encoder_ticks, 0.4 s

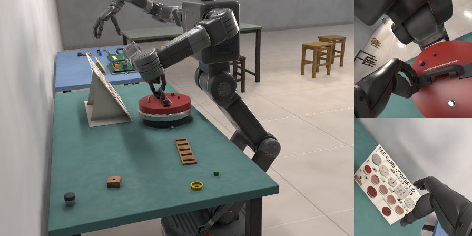R joints 72 83 -46 119 90 -78 16, 394 -346 358, 0 0 -100, 94 34 0, 96, tips 15 -12 123, 21 106 124, 4 106 125, -13 107 122, -28 104 102. L joints 69 8 -89 100 104 -80 -74, 226 -71 118, 0 0 -100, 96 29 0, 17, tips 18 -30 124, 23 -63 125, 5 -62 125, -10 -40 63, -21 -40 57. Torso joints 351. Base. Camera 593 1636 609, -24 -91 -34, -96 27 -5
2870,2989,1528,3400,3076,1156,2234,96,15,-12,123,21,106,124,4,106,125,-13,107,122,-28,104,102,2837,2141,1032,3188,3232,1139,1204,17,18,-30,124,23,-63,125,5,-62,125,-10,-40,63,-21,-40,57,351,0,0,2048

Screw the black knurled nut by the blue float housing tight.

2872,2987,1529,3400,3076,1153,2236,96,15,-12,123,21,106,124,4,106,125,-13,107,122,-28,104,102,2873,1999,989,3070,3269,917,840,2,17,-65,108,21,-43,117,6,-47,118,-10,-40,59,-21,-40,54,350,0,0,2048
